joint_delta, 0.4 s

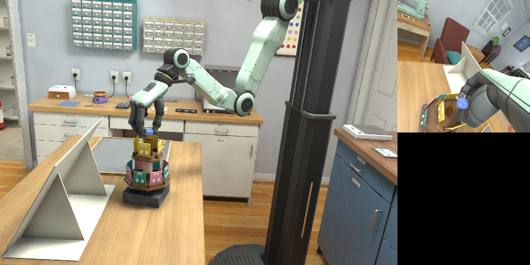R joints -23 17 110 5 -91 -6, 590 254 249, -1 0 -100, 86 51 -1, 23, tips 20 34 148, 31 76 149, 8 76 149, -13 49 74. Torso joints 829. Base. Camera 639 1330 601, -19 -93 -31, -98 18 6

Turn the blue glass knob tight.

R398510484225453866485t502512497i499494499m500493498r500501496 B500500500
